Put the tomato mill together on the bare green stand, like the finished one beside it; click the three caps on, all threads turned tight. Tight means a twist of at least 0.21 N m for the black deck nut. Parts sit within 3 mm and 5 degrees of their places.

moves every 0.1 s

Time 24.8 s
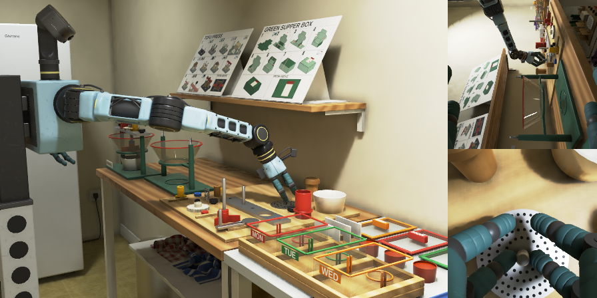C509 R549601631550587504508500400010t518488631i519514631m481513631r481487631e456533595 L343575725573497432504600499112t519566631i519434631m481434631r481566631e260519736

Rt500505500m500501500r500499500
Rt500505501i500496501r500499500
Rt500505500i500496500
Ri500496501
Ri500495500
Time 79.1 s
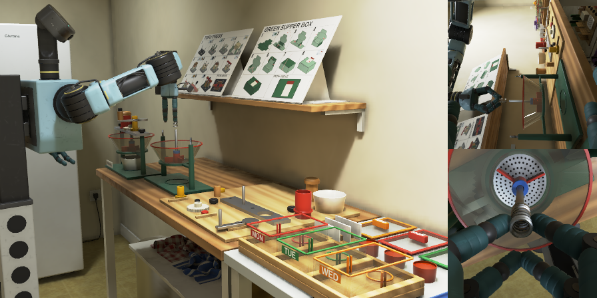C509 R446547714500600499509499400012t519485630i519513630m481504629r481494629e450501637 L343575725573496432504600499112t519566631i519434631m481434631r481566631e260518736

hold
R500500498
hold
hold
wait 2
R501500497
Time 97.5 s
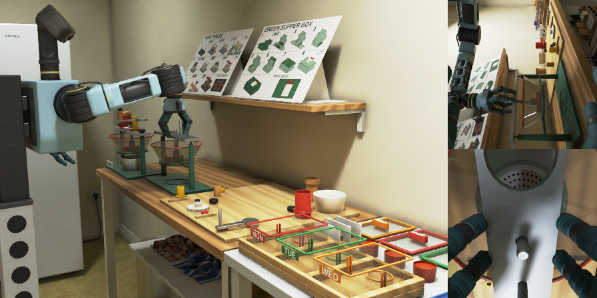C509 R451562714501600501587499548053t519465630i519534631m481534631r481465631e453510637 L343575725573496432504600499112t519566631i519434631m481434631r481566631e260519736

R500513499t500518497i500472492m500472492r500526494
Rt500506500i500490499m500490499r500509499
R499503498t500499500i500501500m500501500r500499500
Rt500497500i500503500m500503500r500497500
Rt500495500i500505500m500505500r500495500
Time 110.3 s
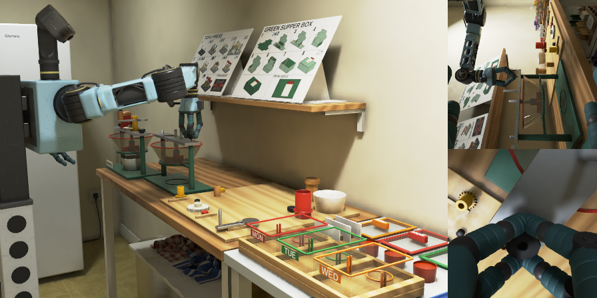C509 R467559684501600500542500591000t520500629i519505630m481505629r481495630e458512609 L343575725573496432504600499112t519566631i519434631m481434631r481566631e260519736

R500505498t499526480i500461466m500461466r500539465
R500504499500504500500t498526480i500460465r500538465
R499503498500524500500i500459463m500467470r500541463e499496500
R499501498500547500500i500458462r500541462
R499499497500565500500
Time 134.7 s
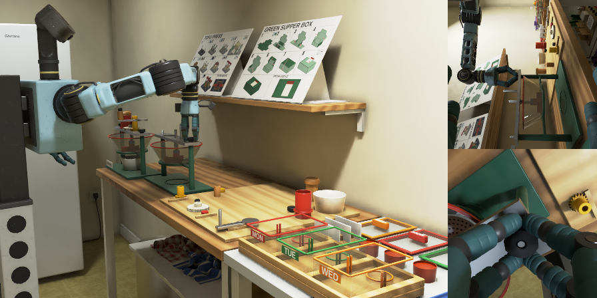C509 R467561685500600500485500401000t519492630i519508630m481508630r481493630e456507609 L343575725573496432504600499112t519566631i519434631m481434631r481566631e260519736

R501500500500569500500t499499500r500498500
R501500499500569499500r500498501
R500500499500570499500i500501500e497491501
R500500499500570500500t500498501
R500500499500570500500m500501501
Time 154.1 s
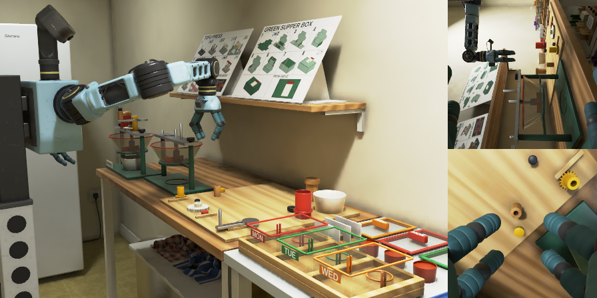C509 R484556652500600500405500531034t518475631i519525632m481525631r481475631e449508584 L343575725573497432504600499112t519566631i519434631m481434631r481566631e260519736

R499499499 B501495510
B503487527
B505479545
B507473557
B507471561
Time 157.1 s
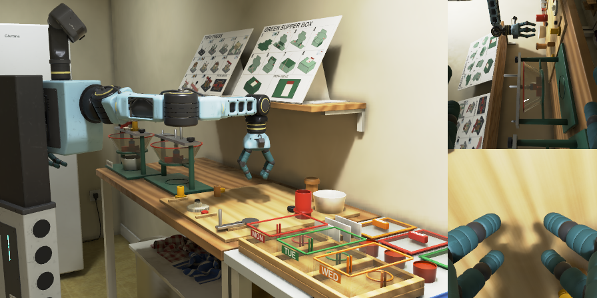C509 R524585629500600501401500485034t518475631i519525632m481525631r481475631e468528577 L339574712588497452504600500112t519566631i519434631m481434631r481566631e256519703

R535529457499494500500
R540529462499494500500
R545527469500494499500
R548526475500494498500
R543521483500495498500
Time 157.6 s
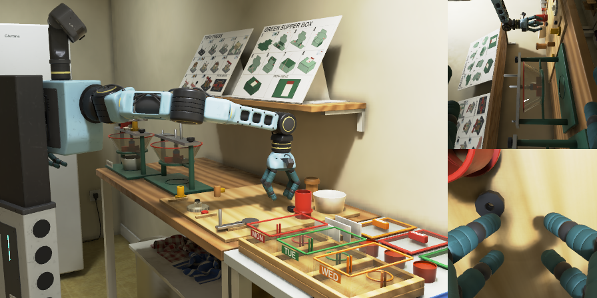C509 R542598614499600501403499476034t518475631i519525632m481525631r481475631e472526583 L339574712588497452504600500112t519566631i519434631m481434631r481566631e256519703

R534515489
R521508495499498498500
hold
hold
hold
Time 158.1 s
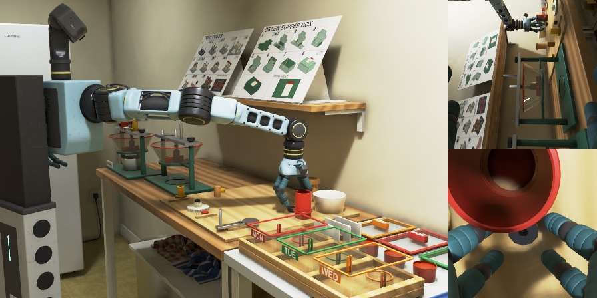C509 R549601612500600500403500474034t518475631i519525632m481525631r481475631e477527594 L339575712588497452504600500112t519566631i519434631m481434631r481566631e256519703

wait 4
R499499501
hold
hold
hold
R498504499
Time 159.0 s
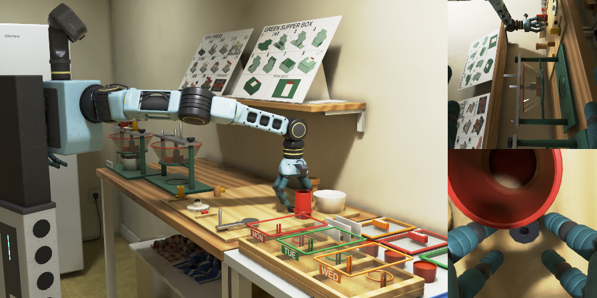C509 R549601612500600500403500474034t518475631i519525632m481525631r481475631e477527594 L339575712588497452504600500112t519566631i519434631m481434631r481566631e256519703

R497509498501500501500
R497513498
R498512498
R499508499
hold
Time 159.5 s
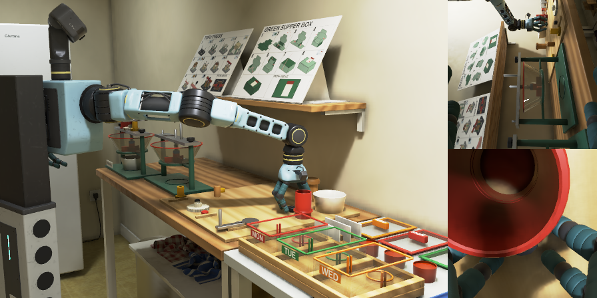C509 R549606612499600501403499474034t518475631i519525632m481525631r481475631e478529595 L339575712588497452504600500112t519566631i519434631m481434631r481566631e256519703

R499500500
Rt500505500i500494500m500495500r500505500
hold
Rt500505500i500494500m500495500r500505500
Rt500505500i500494500m500495500r500505500
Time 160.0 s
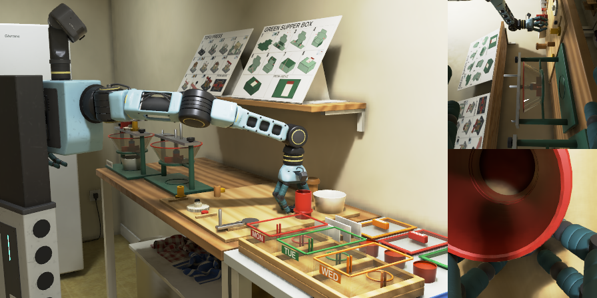C509 R549606612499600501403500474024t518480631i519520632m481521631r481479631e478529595 L339575712588497452504600500112t519566631i519434631m481434631r481566631e256519703

Rt500505500i500494500m500495500r500505500
Rt500505500i500494500m500495500r500505500
Rt500506500i500494500m500495500r500505500
Rt500505500i500494500m500495500r500505500
Rt500506500i500494500m500495500r500505500
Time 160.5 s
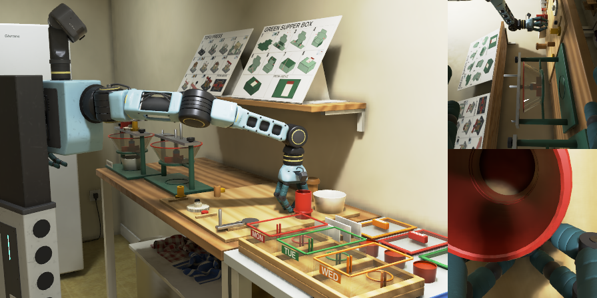C509 R549606612499600501403500474008t518488631i519512632m481514631r481486631e478529595 L339575712588497452504600500112t519566631i519434631m481434631r481566631e256519703

Rt500506500i500494500m500495500r500505500
Rt500501500i500499499m500495500r500502500
Rt500503498i500494497m500496498r500504498
Rt500509496i500485493m500488495r500512495
Rt500512494i500481491m500485492r500517492
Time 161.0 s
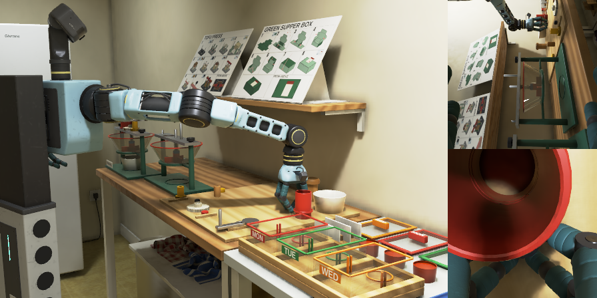C509 R549606612499600501403500474001t519491631i519508631m481510631r481489631e478529595 L339575712588497452504600500112t519566631i519434631m481434631r481566631e256519703

Rt500510495i500484492
Rt500509496i500487494m500488494
Rm500489495r500512495
hold
Ri500486493m500488494r500512494
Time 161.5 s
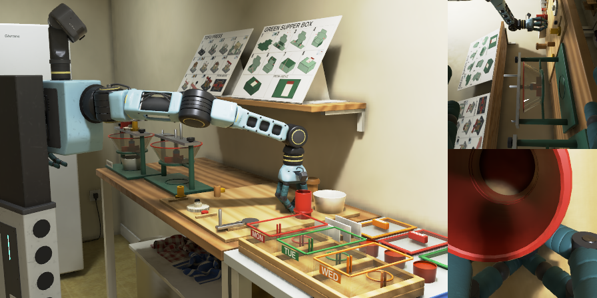C509 R549606612499600501403500474000t519494630i519506630m481507630r481493630e478529595 L339575712588497452504600500112t519566631i519434631m481434631r481566631e256519703

hold
Rm500488494
Rt499502498i500493496m500495497r500505497
Rt499490501i500508500m500508501r500492501
Rt499483501i500518501m500517502r500483502
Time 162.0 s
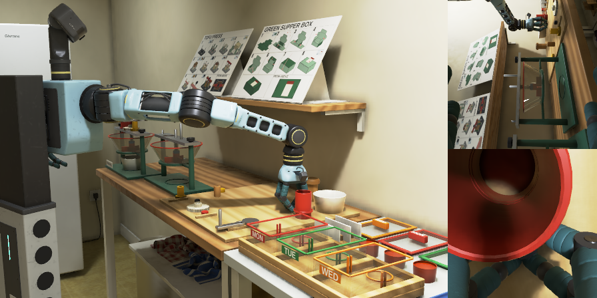C509 R549606612499600501403500474004t519489630i519509630m481509630r481490630e478529595 L339575712588497452504600500112t519566631i519434631m481434631r481566631e256519703

Rt500482501i500520501m500519501r500482501
Ri500518501m500517501r500486501
Rt500496500i500513500m500512500r500494500
Rm500508500
hold
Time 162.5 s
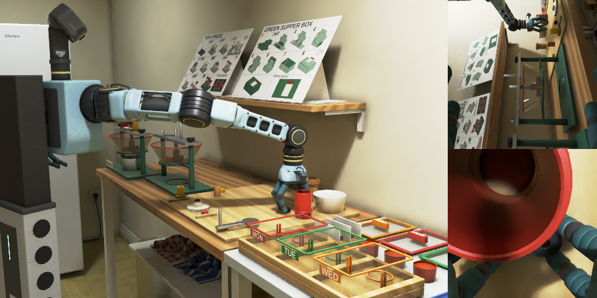C509 R549606612499600501403500474040t519475631i519531631m481530631r481475631e478529595 L339575712588497452504600500112t519566631i519434631m481434631r481566631e256519703

Ri500501499m500502500
Ri500499499m500499500
Ri500497500m500498500
Ri500497500m500497500
Ri500496500m500496500
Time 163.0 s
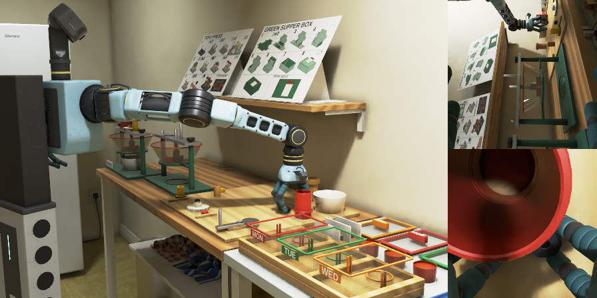C509 R549606612499600501403500474038t519475631i519529631m481529631r481475631e478529595 L339575712588497452504600500112t519566631i519434631m481434631r481566631e256519703

Ri500496500m500496500
Rm500496500
Ri500497501m500496500
hold
hold
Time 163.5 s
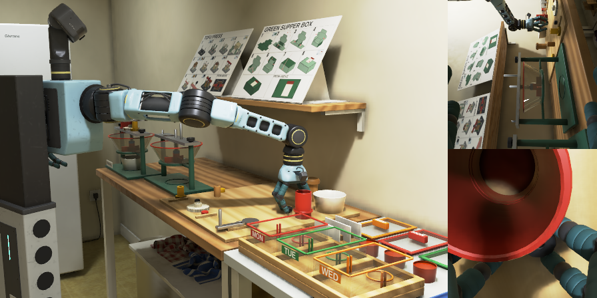C509 R549606612499600501403500474034t519475631i519525631m481524631r481475631e478529595 L339575712588497452504600500112t519566631i519434631m481434631r481566631e256519703

Ri500499500
hold
R499496500
R498488500
R496482499500496500500m500501500
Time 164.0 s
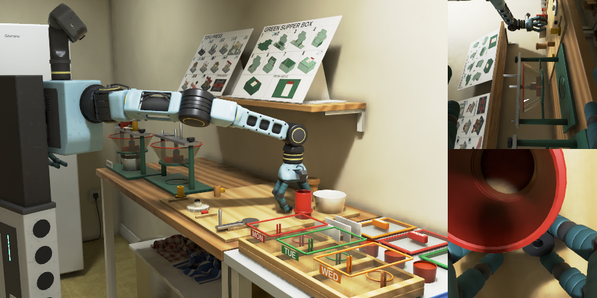C509 R549604612499600501403500474033t519475631i519524631m481524631r481475631e478528594 L339575712588497452504600500112t519566631i519434631m481434631r481566631e256519703

R493482499500484499500
R492486498500475499500i500501500
R492491499500472499500m500501500
R493494499500478500500
R495497499500487500500
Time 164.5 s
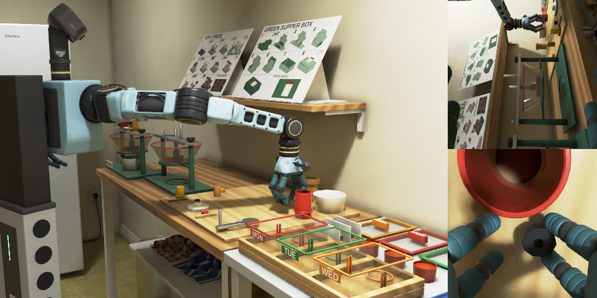C509 R546599611500600500417500445034t519475631i519525631m481525631r481475631e475527588 L339574712588497452504600500112t519566631i519434631m481434631r481566631e256519703

hold
hold
hold
Rt500505500i500495500m500495500r500505500
hold
Rt500505500i500494500m500495500r500505500
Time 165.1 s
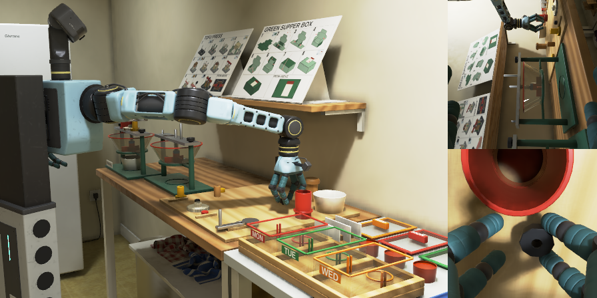C509 R546599611500600500418500443027t519478631i519522631m481522631r481478631e475527587 L339574712588497452504600500112t519566631i519434631m481434631r481566631e256519703

Rt500505500i500494500m500495500r500505500
Rt500505500i500494500m500495500r500505500
Rt500505500i500494500m500495500r500505500
Rt500505500i500494500m500495500r500505500
Rt500505500i500494500m500495500r500505500
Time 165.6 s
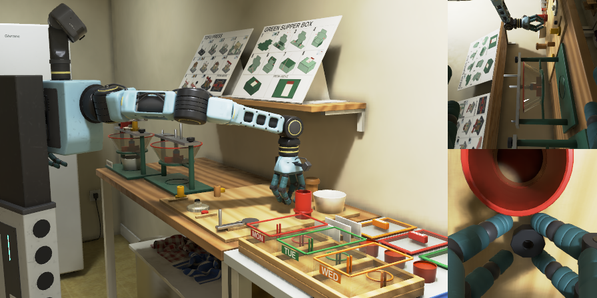C509 R546599611500600500418500443012t519486631i519514631m481515631r481484631e475527587 L339574712588497452504600500112t519566631i519434631m481434631r481566631e256519703

Rt500505500i500494500m500495500r500505500
Rt500505500i500494500m500495500r500505500
Rt500505500i500494500m500495500r500505500
Rt500505500m500495500r500506500
Rt500505500m500494499r500506499
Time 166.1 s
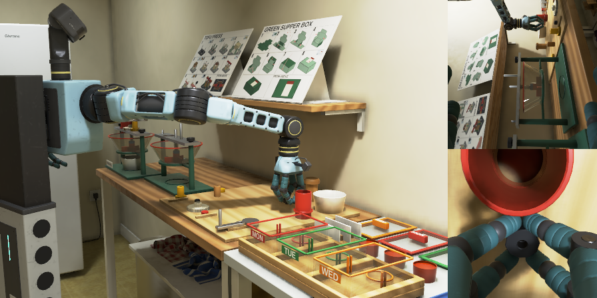C509 R546599611500600500418500443000t519492631i519508632m481510632r481489632e475527587 L339575712588497452504600500112t519566631i519434631m481434631r481566631e256519703

Rt500502499i500495498m500496498r500504498
Rt500508496i500486493m500487494r500513494
Rt500514493i500478488m500479489r500521489
Rt500516492i500475485m500476487r500524487
Ri500479487r500521488
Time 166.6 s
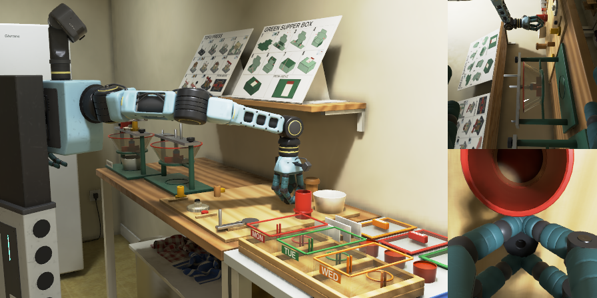C509 R546599611500600500418500443000t521497630i519504631m481502629r481496630e475527587 L339574712588497452504600500112t519566631i519434631m481434631r481566631e256519703

Rt498509496i500483491m500488494r500514493
Rt498508496i500484492m500490495r500513493
hold
hold
R495493503500497500500
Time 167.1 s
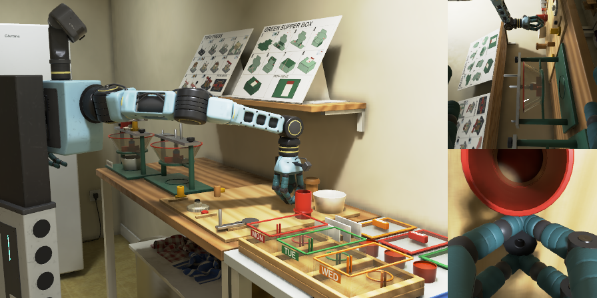C509 R546599611500600501418500443000t521497630i519504631m481501629r481495631e475527587 L339574712588497452504600500112t519566631i519434631m481434631r481566631e256519703

R490487507500492500500
R478485517500482500500
R466487527500473500500
R458487536500465500500t498509496i500483491m500489494r500516492
R455485542500460500500t498510495i500480489m500487493r500518490
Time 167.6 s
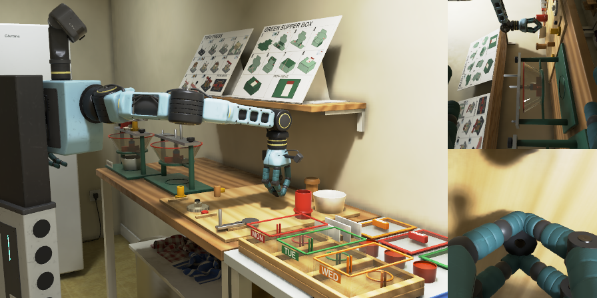C509 R536594619501600500437501422000t521497630i519504631m481501629r481495631e471527580 L339574712588497452504600500112t519566631i519434631m481434631r481566631e256519703

R456483546500458501500t498511494i500478487m500485491r500520489
R458482548500457501500t498512493i500477486m500484490r500521488
R460480549500457501500
R462479550500457501500
R464477551500457501500
